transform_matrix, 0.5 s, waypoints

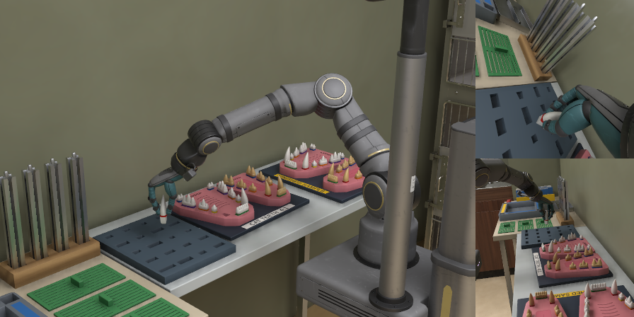R 488 311 906, 0 0 -100, 88 47 -1, 10, tips 12 26 105, 18 48 106, 4 48 105. Base. Camera -744 1271 1605, 67 -66 -34, -70 -71 0
matrix: -0.474 0.881 -0.004 0.488 0.881 0.474 -0.004 0.311 -0.002 -0.006 -1.000 0.906; gripper: 0.010; thumb: 0.012 0.026 0.105; index: 0.018 0.048 0.106; middle: 0.004 0.048 0.105
base: 0.000 0.000 0.000

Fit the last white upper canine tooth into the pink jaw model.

matrix: -0.915 0.404 0.002 0.479 0.404 0.915 0.002 0.194 -0.001 0.003 -1.000 0.907; gripper: 0.000; thumb: 0.014 0.036 0.103; index: 0.017 0.042 0.104; middle: 0.004 0.045 0.104
